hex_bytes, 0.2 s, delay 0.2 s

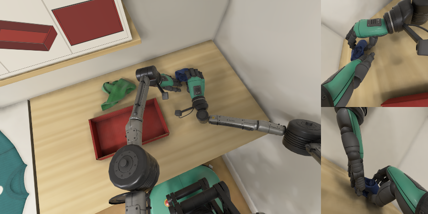R 135 634 418, -11 58 81, -10 -82 57, 34, tips 15 22 124, 21 71 125, 4 71 125, -13 72 122, -28 73 109. L 17 669 346, -14 99 -10, -82 -17 -55, 29, tips 56 -104 74, 26 -143 97, 4 -153 102, -17 -142 101, -39 -121 88. Base. Camera 676, 0 93 38, 100 0 0

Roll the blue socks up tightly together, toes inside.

7EC7E97A683B7C1820A52800800800800800800800800800800800800800800800800800800800800800B448008008008008008008008008007F6800800800800800800800800
